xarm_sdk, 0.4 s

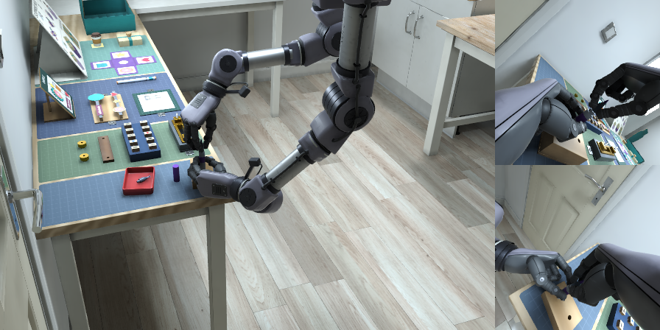R 296 -80 120, -1 1 -100, 87 50 0, 4, tips 15 37 124, 21 55 125, 5 56 125, -12 41 57, -27 39 52. L 298 -78 75, 14 -99 0, -99 -14 0, 10, tips 15 -34 124, 21 -59 126, 5 -59 125, -12 -43 55, -28 -40 51. Base. Camera 444 1184 854, -18 -83 -53, -98 21 1
right.set_servo_cartesian([296.5, -79.7, 119.9, -179.8, -1.0, 119.7])
right.set_gripper_position(34)
right.move_thumb(14.6, 36.8, 123.9)
right.move_index(21.2, 55.4, 125.2)
right.move_middle(5.0, 55.8, 125.2)
right.move_ring(-11.6, 41.2, 57.1)
right.move_little(-27.4, 38.6, 52.3)
left.set_servo_cartesian([297.9, -77.5, 74.7, -5.2, -89.8, 103.1])
left.set_gripper_position(84)
left.move_thumb(15.0, -34.1, 124.4)
left.move_index(21.5, -58.6, 125.6)
left.move_middle(5.0, -58.8, 124.9)
left.move_ring(-11.8, -43.0, 55.4)
left.move_little(-27.7, -39.8, 50.5)
base.move(0.0, 0.0, 0.0)

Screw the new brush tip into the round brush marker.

right.set_servo_cartesian([297.1, -81.0, 119.8, -179.9, -0.3, 117.3])
right.set_gripper_position(0)
right.move_thumb(15.6, 46.8, 120.9)
right.move_index(21.2, 50.5, 123.3)
right.move_middle(5.0, 50.9, 123.1)
right.move_ring(-11.7, 43.0, 55.5)
right.move_little(-27.6, 40.3, 50.9)
left.set_servo_cartesian([297.4, -77.9, 73.7, 25.9, -89.9, 71.9])
left.set_gripper_position(0)
left.move_thumb(17.1, -59.7, 114.2)
left.move_index(20.5, -43.2, 119.6)
left.move_middle(5.0, -46.2, 118.9)
left.move_ring(-11.6, -42.6, 55.7)
left.move_little(-27.5, -39.9, 50.5)
